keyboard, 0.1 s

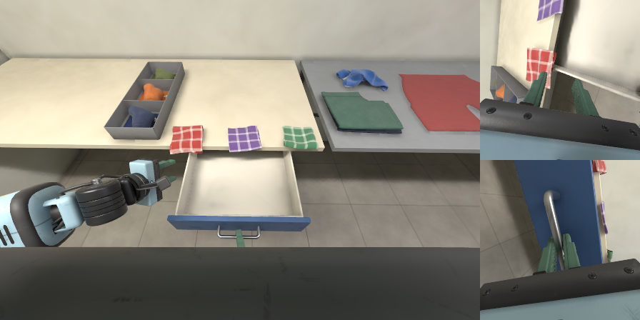R -4 642 147, -19 27 94, 1 -96 27, 12. L -211 454 290, 27 62 74, -1 77 -64, 42. Base. Head 0 54. Camera 1352, 0 81 59, 100 0 0

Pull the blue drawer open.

R> s2 x12
